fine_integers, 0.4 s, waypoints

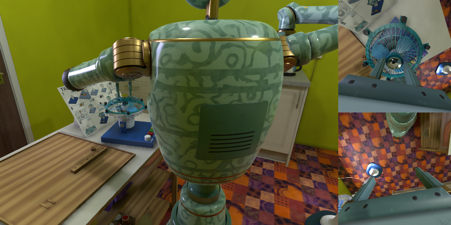R 235 -399 402, 0 0 -100, 57 82 1, 110. L 475 283 238, 0 -1 -100, 13 -99 1, 49. Base. Camera -606 246 573, 91 -17 -38, -18 -98 0
23465,-39928,40150,9313,29973,76,11000,47472,28271,23839,31273,2043,-49,4915,0,0,0

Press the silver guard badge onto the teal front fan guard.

23390,-39977,40119,9201,30064,222,11000,44701,29794,28839,31255,2042,-6,7224,-27,46,-7
